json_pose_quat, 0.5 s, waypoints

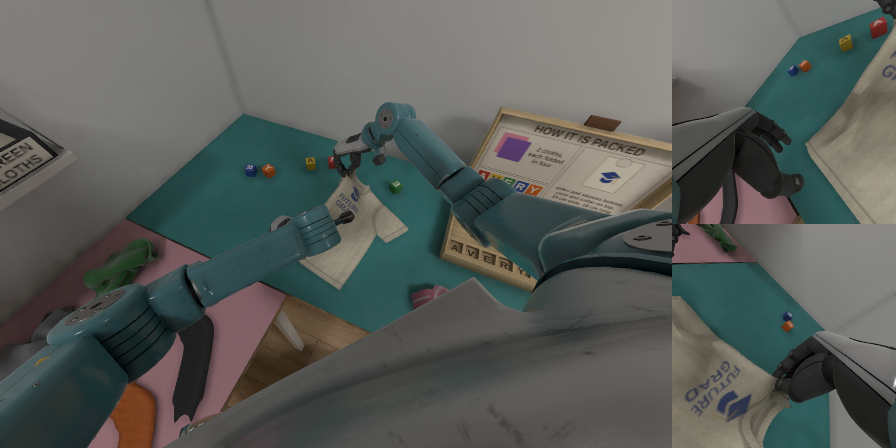R 578 -299 899, 0 0 -100, 79 61 0, 0, tips 12 45 122, 21 54 125, 3 56 125. L 424 -72 885, 0 1 -100, -92 -40 0, 47, tips 14 -15 123, 23 -77 128, 3 -76 126. Base. Head -26 56. Camera 109 -32 1425, 50 -25 -83, -44 -90 0
{"right": {"position": [0.578, -0.299, 0.899], "rotation": [0.000, 0.442, 0.897, 0.000], "gripper": 0.000, "thumb": [0.012, 0.045, 0.122], "index": [0.021, 0.054, 0.125], "middle": [0.003, 0.056, 0.125]}, "left": {"position": [0.424, -0.072, 0.885], "rotation": [0.002, -0.837, 0.548, 0.003], "gripper": 0.047, "thumb": [0.014, -0.015, 0.123], "index": [0.023, -0.077, 0.128], "middle": [0.003, -0.076, 0.126]}, "base": [0.000, 0.000, 0.000], "head": [-0.460, 0.972]}

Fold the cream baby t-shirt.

{"right": {"thumb": [0.021, 0.078, 0.103], "index": [0.019, 0.031, 0.112], "middle": [0.005, 0.042, 0.118]}, "left": {"position": [0.445, -0.077, 0.871], "rotation": [0.001, -0.841, 0.541, 0.000], "gripper": 0.049, "thumb": [0.014, -0.014, 0.124], "index": [0.022, -0.080, 0.127], "middle": [0.003, -0.077, 0.126]}, "head": [-0.458, 0.973]}
